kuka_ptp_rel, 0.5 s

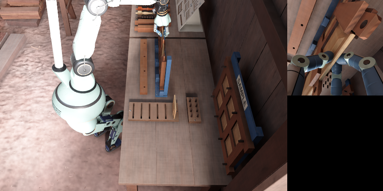R joints 19 5 88 1 71 21, 444 -154 281, 7 -7 -100, 76 -64 10, 2, tips 0 -11 145, 5 7 143, -5 7 143. Torso joints 164. Base. Camera -404 -997 1289, 37 45 -81, 77 -64 0

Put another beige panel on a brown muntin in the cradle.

PTP_REL {A1 0.03, A2 -0.05, A3 0.13, A4 0.01, A5 -0.08, A6 -0.04}
GRIP(9.2)
SET_thumb({thumb_x 0.0, thumb_y -32.1, thumb_z 19.1})
SET_index({index_x 31.7, index_y 22.3, index_z 27.5})
SET_middle({middle_x -31.7, middle_y 21.3, middle_z 27.3})
